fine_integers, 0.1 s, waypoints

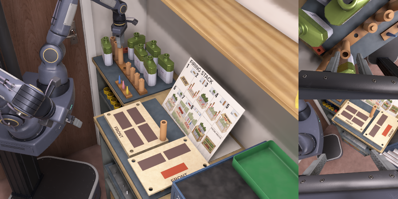R 349 -339 440, 10 54 -84, 98 -18 0, 110. L 302 534 168, 1 -1 -100, -8 -100 1, 40. Base. Camera 789 -1114 1300, -14 73 -67, 98 20 1
34920,-33876,43991,-20829,-17320,-6219,11000,30245,53380,16830,31326,-1317,182,4033,0,0,0

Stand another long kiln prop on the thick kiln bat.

34926,-33941,43969,-20850,-17299,-6218,11000,29573,54379,15814,31371,-1531,112,4033,-2,-1,1
